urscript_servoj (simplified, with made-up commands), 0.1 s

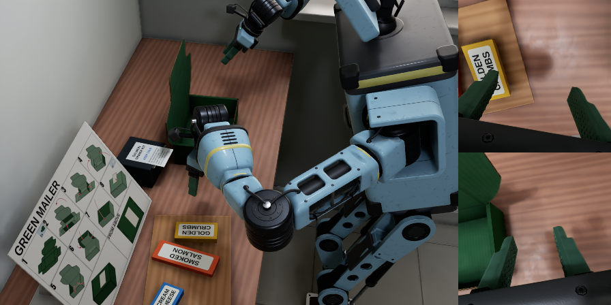R joints 96 78 -83 132 55 -68 61, 459 -340 1016, 58 1 -81, -1 -100 -2, 44. L joints 92 43 -78 111 74 -91 45, 469 177 966, 12 -4 -99, -36 -93 0, 83. Torso joints 472. Base. Camera 314 1189 1982, 6 -74 -67, -100 -10 2
right: servoj([1.6763, 1.3686, -1.4426, 2.3110, 0.9685, -1.1936, 1.0664])
right: rq_move(152)
left: servoj([1.6106, 0.7439, -1.3541, 1.9396, 1.2996, -1.5812, 0.7882])
left: rq_move(63)
set_torso([0.472])
set_base([0.000, 0.000, 0.0000])

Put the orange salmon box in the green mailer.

right: servoj([1.6766, 1.3685, -1.4424, 2.3115, 0.9682, -1.1947, 1.0668])
left: servoj([1.5947, 0.8445, -1.3341, 1.8985, 1.3346, -1.5819, 0.6929])
set_base([0.000, 0.000, 0.0001])
